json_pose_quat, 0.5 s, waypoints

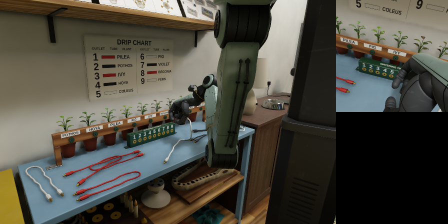R 433 -236 925, 15 38 -91, 93 -36 0, 10, tips 22 35 129, 23 78 131, 8 52 89, -14 49 80. Base. Camera -109 573 1263, 56 -78 -28, -81 -59 1
{"arm": {"position": [0.433, -0.236, 0.925], "rotation": [0.118, -0.805, -0.555, -0.174], "gripper": 0.010, "thumb": [0.022, 0.035, 0.129], "index": [0.023, 0.078, 0.131], "middle": [0.008, 0.052, 0.089], "ring": [-0.014, 0.049, 0.080]}, "base": [0.000, 0.000, 0.000]}

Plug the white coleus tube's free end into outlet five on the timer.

{"arm": {"position": [0.396, -0.138, 0.811], "rotation": [0.156, -0.648, -0.732, -0.138], "gripper": 0.011, "middle": [0.008, 0.052, 0.090]}}
